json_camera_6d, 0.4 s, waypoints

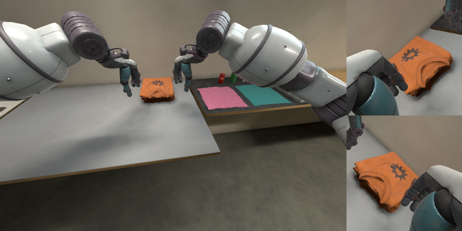R 43 -156 566, -2 71 70, -44 -64 63, 62, tips 21 17 153, 30 99 155, 5 99 155. L -189 -130 541, 1 71 71, -16 70 -70, 60, tips 21 -18 153, 30 -99 155, 6 -99 154. Base. Head -8 42. Camera 1228, 0 -74 -67
{"right": {"position": [0.043, -0.156, 0.566], "rotation": [-0.897, 0.297, -0.327, -0.442, -0.639, 0.630], "gripper": 0.062, "thumb": [0.021, 0.017, 0.153], "index": [0.030, 0.099, 0.155], "middle": [0.005, 0.099, 0.155]}, "left": {"position": [-0.189, -0.130, 0.541], "rotation": [0.987, 0.104, -0.120, -0.158, 0.701, -0.695], "gripper": 0.060, "thumb": [0.021, -0.018, 0.153], "index": [0.030, -0.099, 0.155], "middle": [0.006, -0.099, 0.154]}, "base": [0.000, 0.000, 0.000], "head": [-0.142, 0.733]}

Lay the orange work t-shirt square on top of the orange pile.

{"right": {"position": [0.055, -0.150, 0.539], "rotation": [-0.897, 0.296, -0.327, -0.441, -0.637, 0.632], "gripper": 0.071, "thumb": [0.021, 0.011, 0.153], "index": [0.030, 0.105, 0.155], "middle": [0.005, 0.105, 0.155]}, "left": {"position": [-0.193, -0.123, 0.513], "rotation": [0.987, 0.103, -0.120, -0.158, 0.699, -0.698], "gripper": 0.069, "thumb": [0.021, -0.011, 0.153], "index": [0.030, -0.104, 0.155], "middle": [0.006, -0.104, 0.154]}, "base": [0.000, 0.000, 0.000], "head": [-0.143, 0.733]}
